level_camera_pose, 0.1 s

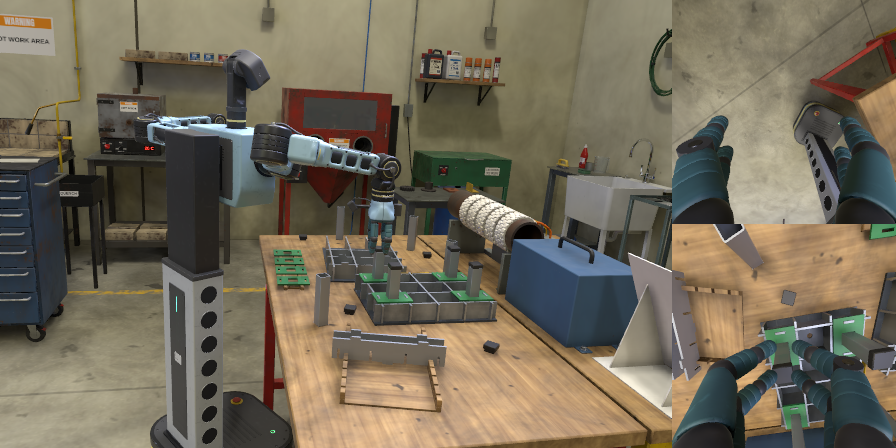R 139 415 1363, 0 100 2, -4 -2 100, 15, tips 19 -15 131, 19 16 131, -19 16 131, -19 -15 131. L -491 386 2217, 0 100 0, 92 0 -40, 112, tips 19 66 131, 19 -66 131, -19 -66 131, -19 66 131. Base. Camera 619, 1 25 97, 100 -6 0
R535604591500600502496498600015t500500500i500500500m500500500r500500500 L377597804500600500592500460112t500500500i500500500m500500500r500500500 B500500500

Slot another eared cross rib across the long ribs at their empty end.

R536607572500600501499499600015
